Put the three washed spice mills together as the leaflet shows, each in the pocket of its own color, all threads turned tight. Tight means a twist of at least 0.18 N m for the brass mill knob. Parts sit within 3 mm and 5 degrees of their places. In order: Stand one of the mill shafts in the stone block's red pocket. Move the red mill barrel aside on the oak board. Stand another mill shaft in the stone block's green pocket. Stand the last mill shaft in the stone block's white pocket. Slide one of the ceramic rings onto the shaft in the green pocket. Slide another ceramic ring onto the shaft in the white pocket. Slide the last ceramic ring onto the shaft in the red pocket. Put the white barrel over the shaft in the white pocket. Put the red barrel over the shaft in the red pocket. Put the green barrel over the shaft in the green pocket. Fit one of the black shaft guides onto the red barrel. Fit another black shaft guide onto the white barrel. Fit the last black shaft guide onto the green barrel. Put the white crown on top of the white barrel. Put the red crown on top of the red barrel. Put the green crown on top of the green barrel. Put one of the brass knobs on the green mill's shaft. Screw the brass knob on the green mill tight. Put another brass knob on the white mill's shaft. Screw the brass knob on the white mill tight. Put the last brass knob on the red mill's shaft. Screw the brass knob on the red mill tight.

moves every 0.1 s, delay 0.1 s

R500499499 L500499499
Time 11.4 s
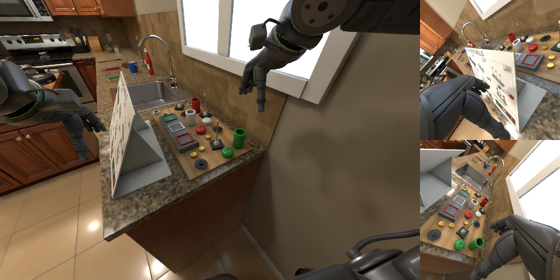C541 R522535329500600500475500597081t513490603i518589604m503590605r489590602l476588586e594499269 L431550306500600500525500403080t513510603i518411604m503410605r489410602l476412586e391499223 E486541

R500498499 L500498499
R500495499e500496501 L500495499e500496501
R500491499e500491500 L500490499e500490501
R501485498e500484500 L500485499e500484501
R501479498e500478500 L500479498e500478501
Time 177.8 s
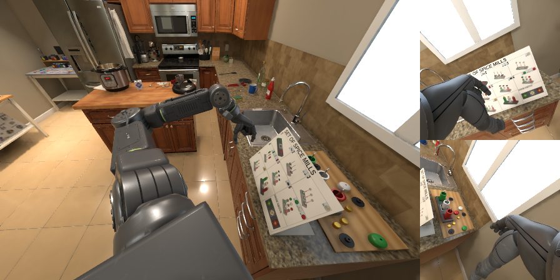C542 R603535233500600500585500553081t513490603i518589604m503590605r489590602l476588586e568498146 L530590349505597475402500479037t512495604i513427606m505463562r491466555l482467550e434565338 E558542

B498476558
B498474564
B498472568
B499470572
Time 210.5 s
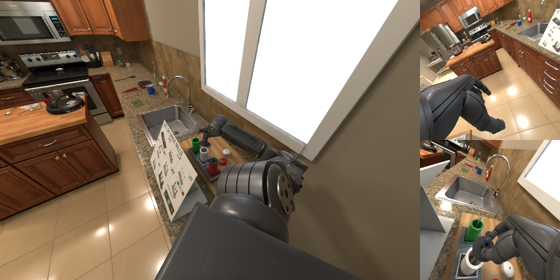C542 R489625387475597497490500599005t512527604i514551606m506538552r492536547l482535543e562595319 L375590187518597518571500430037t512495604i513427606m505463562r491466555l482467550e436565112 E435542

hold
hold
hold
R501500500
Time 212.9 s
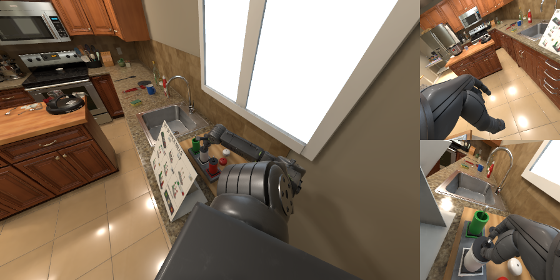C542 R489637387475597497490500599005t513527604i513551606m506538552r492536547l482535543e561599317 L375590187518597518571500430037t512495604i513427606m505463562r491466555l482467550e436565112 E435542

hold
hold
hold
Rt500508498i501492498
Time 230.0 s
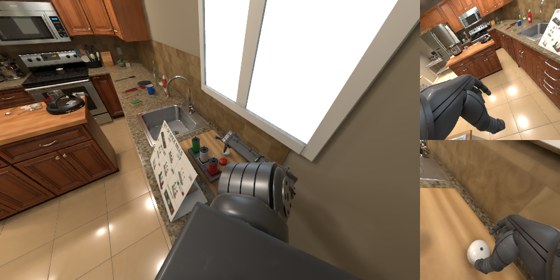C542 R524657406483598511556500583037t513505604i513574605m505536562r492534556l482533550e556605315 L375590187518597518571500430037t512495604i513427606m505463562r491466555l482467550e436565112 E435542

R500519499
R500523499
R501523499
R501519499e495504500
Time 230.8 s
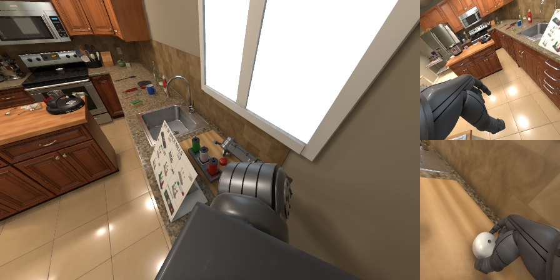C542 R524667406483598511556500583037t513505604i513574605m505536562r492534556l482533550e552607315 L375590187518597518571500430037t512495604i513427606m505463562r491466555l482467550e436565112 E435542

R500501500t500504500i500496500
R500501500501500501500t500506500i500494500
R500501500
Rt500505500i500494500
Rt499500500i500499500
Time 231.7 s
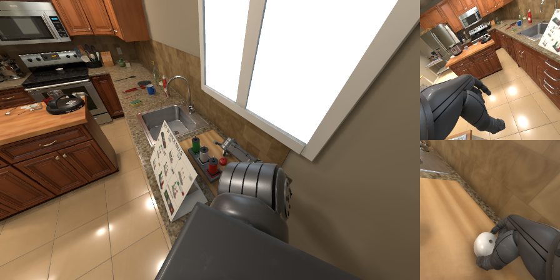C542 R524668406482598512556500583028t513511604i513567605m506536561r492534554l482533549e552607315 L375590187518597518571500430037t512495604i513427606m505463562r491466555l482467550e436565112 E435542

Rt501523495i502478495m500500497r500500498l501500498
Rt501522496m500500497r500500498l500500498
Rr500500498l500500498
Rm500500497r500500498l500500498
hold
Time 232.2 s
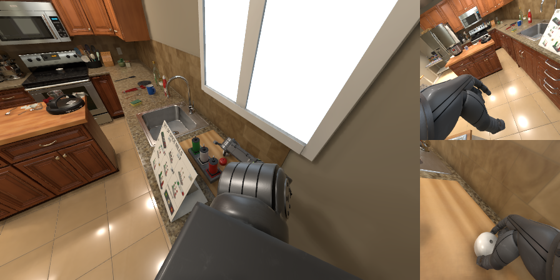C542 R524668406482598512556500583027t513512604i513567605m506536556r492533551l482533546e552607315 L375590187518597518571500430037t512495604i513427606m505463562r491466555l482467550e436565112 E435542

Rm500500498r500500498l500501498
hold
R500496500
R500488499m500501499r499501499l500501499
R497478497500498500500
R491470493500495500500
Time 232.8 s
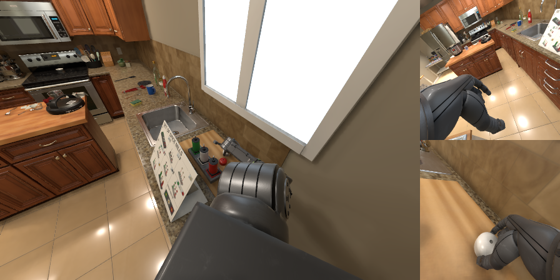C542 R524667406482598512556500583027t513512604i513567605m506537554r492534549l482534544e553607315 L375590187518597518571500430037t512495604i513427606m505463562r491466555l482467550e436565112 E435542

R483463487500490500500
R474456482500486499500m500501499r500501499e519486498
R469450478499483499500e520483500
R465447476499482499500e518481503
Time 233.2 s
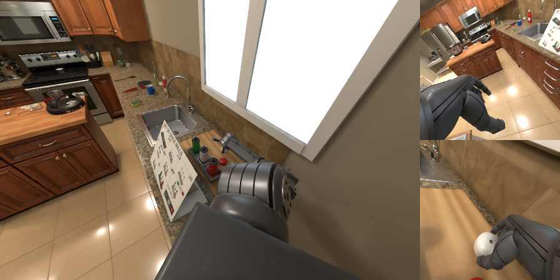C542 R519656403482598511549499587028t513512604i513567605m506538553r491535548l482535543e557604314 L375590187518597518571500430037t512495604i513427606m505463562r491466555l482467550e436565112 E435542

R464445475499481500500e515482505
R463445475499481500500e513480508
R464446475499481500500e514471514
R466448476499481500500e514462520
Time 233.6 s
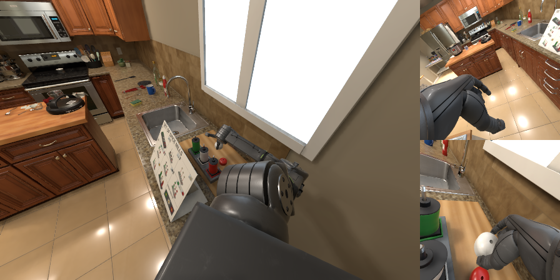C542 R508639395481598507531499595028t513512604i513567605m506538552r491535547l482535543e562599315 L375590187518597518571500430037t512495604i513427606m505463562r491466555l482467550e436565112 E435542

R469456478499483500500e512461521
R474466482499486500500e507471517
R481481486499490500500e502483511
R488496491
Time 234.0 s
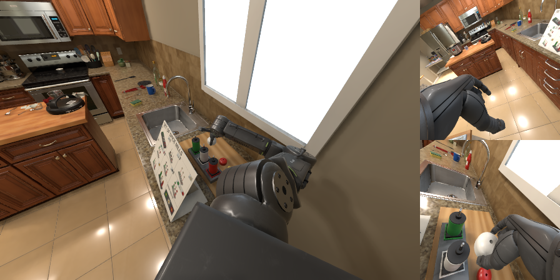C542 R498624388481598503513500599028t513512604i513567605m505538552r491535547l482535543e566588321 L375590187518597518571500430037t512495604i513427606m505463562r491466555l482467550e436565112 E435542

R494505495500496500500
R498507498
hold
R501501499
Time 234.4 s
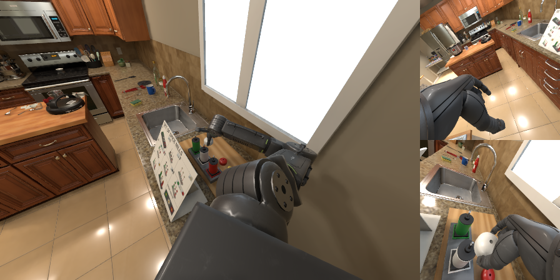C542 R495624386481598501507500600028t513512604i513567605m505538552r491535547l482535543e566586322 L375590187518597518571500430037t512495604i513427606m505463562r491466555l482467550e436565112 E435542

hold
hold
R494499500
R487500502499501500500
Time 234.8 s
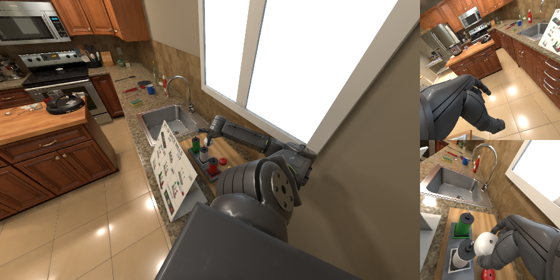C542 R495624386481598501507500600028t513512604i513567605m505538552r491535547l482535543e566586322 L375590187518597518571500430037t512495604i513427606m505463562r491466555l482467550e436565112 E435542

R482500502
R482501503
R487506501
R493511500
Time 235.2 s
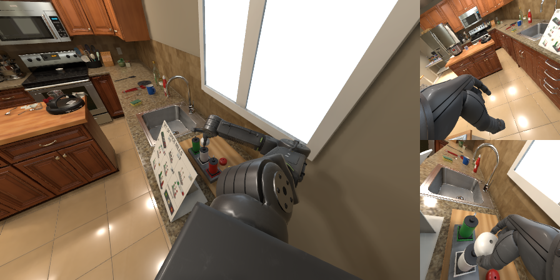C542 R489625387481598500507501600028t513512604i513567605m505538552r491535547l482535543e563586325 L375590187518597518571500430037t512495604i513427606m505463562r491466555l482467550e436565112 E435542

R499515499500500500500
R501516499e499500500
R502512499
hold
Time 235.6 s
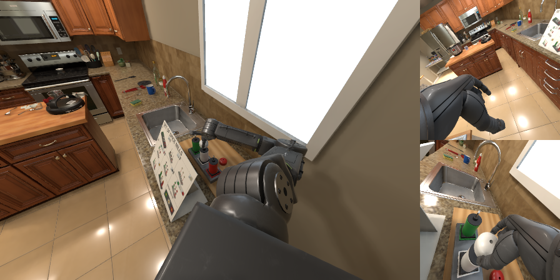C542 R488630387481598500507501600028t513512604i513567605m505538552r491535547l482535543e562586327 L375590187518597518571500430037t512495604i513427606m505463562r491466555l482467550e436565112 E435542

hold
hold
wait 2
R501502499
R501504500
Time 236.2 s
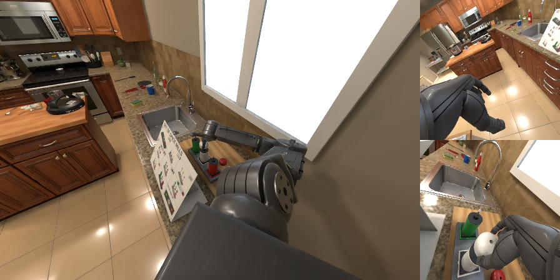C542 R488631387481598500507501600028t513512604i513567605m506538552r491535547l482535543e562586327 L375590187518597518571500430037t512495604i513427606m505463562r491466555l482467550e436565112 E435542

R501506500
R501507500
R501507499
R501507499
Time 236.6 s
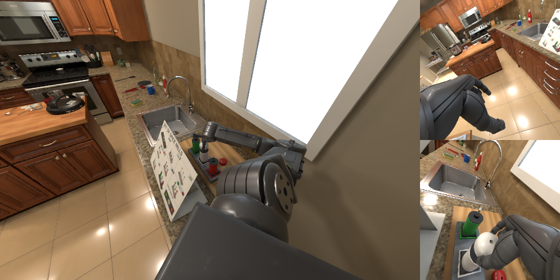C542 R488633387481598500507501600028t513512604i513567605m505538552r491535547l482535543e562586326 L375590187518597518571500430037t512495604i513427606m505463562r491466555l482467550e436565112 E435542

R501507499
R501507499
R501507499
R501507500
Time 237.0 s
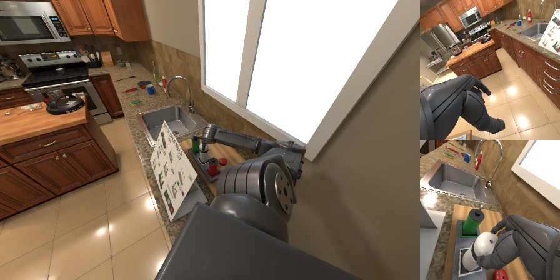C542 R488635387481598500507501600028t513512604i513567605m505538552r491535547l482535543e561587326 L375590187518597518571500430037t512495604i513427606m505463562r491466555l482467550e436565112 E435542

R501505500
hold
hold
hold
